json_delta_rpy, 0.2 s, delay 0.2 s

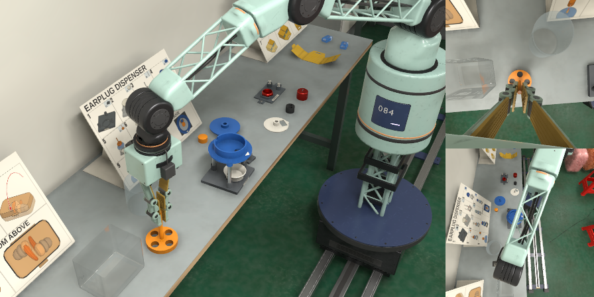R 1025 -365 107, 0 0 -100, -98 21 0, 11. Base. Camera 1810 303 1141, -67 -40 -62, -52 86 0

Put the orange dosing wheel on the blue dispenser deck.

{"arm": {"position": {"x": -21.0, "y": 2.0, "z": 36.2}, "rotation": {"roll": -0.1, "pitch": -0.2, "yaw": 1.0}, "grip": 0.00}}
